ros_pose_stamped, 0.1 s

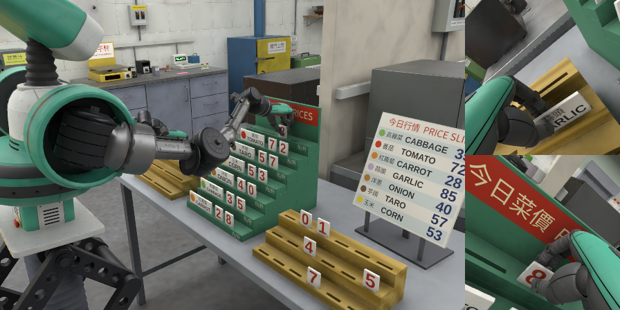R 763 -32 268, 39 1 -92, 92 -4 39, 6, tips 15 37 125, 24 58 125, 6 58 126, -10 43 56, -22 42 51. L 566 316 126, 20 0 -98, -98 2 -20, 4, tips 15 -37 125, 24 -56 126, 7 -56 126, -10 -40 66, -21 -39 59. Base. Camera -191 -930 662, 59 73 -35, 77 -64 -3
right_pose: {position: {x: 0.7627, y: -0.0322, z: 0.2678}, orientation: {x: 0.708, y: 0.678, z: 0.145, w: 0.135}}
right_gripper: {position: 0.0063}
right_thumb: {thumb_x: 0.0147, thumb_y: 0.0368, thumb_z: 0.1247}
right_index: {index_x: 0.0242, index_y: 0.0578, index_z: 0.1255}
right_middle: {middle_x: 0.0062, middle_y: 0.0584, middle_z: 0.1255}
right_ring: {ring_x: -0.0101, ring_y: 0.0425, ring_z: 0.0558}
right_little: {little_x: -0.0219, little_y: 0.0417, little_z: 0.0512}
left_pose: {position: {x: 0.5658, y: 0.3163, z: 0.1259}, orientation: {x: -0.696, y: 0.711, z: -0.070, w: 0.071}}
left_gripper: {position: 0.0037}
left_thumb: {thumb_x: 0.0154, thumb_y: -0.0370, thumb_z: 0.1254}
left_index: {index_x: 0.0237, index_y: -0.0557, index_z: 0.1263}
left_middle: {middle_x: 0.0067, middle_y: -0.0558, middle_z: 0.1261}
left_ring: {ring_x: -0.0099, ring_y: -0.0402, ring_z: 0.0658}
left_little: {little_x: -0.0211, little_y: -0.0394, little_z: 0.0594}
base: {forward: 0.0000, left: 0.0000, turn_left: 0.000}

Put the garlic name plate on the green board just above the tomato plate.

right_pose: {position: {x: 0.7630, y: -0.0325, z: 0.2669}, orientation: {x: 0.708, y: 0.678, z: 0.145, w: 0.136}}
right_gripper: {position: 0.0123}
right_thumb: {thumb_x: 0.0147, thumb_y: 0.0327, thumb_z: 0.1247}
right_index: {index_x: 0.0242, index_y: 0.0617, index_z: 0.1255}
right_middle: {middle_x: 0.0061, middle_y: 0.0624, middle_z: 0.1256}
right_ring: {ring_x: -0.0106, ring_y: 0.0421, ring_z: 0.0563}
right_little: {little_x: -0.0212, little_y: 0.0408, little_z: 0.0519}
left_pose: {position: {x: 0.5661, y: 0.3164, z: 0.1255}, orientation: {x: -0.696, y: 0.711, z: -0.070, w: 0.071}}
left_gripper: {position: 0.0000}
left_thumb: {thumb_x: 0.0154, thumb_y: -0.0409, thumb_z: 0.1234}
left_index: {index_x: 0.0232, index_y: -0.0528, index_z: 0.1248}
left_middle: {middle_x: 0.0062, middle_y: -0.0529, middle_z: 0.1246}
left_ring: {ring_x: -0.0099, ring_y: -0.0397, ring_z: 0.0656}
left_little: {little_x: -0.0216, little_y: -0.0394, little_z: 0.0596}
base: {forward: 0.0001, left: -0.0001, turn_left: 0.000}
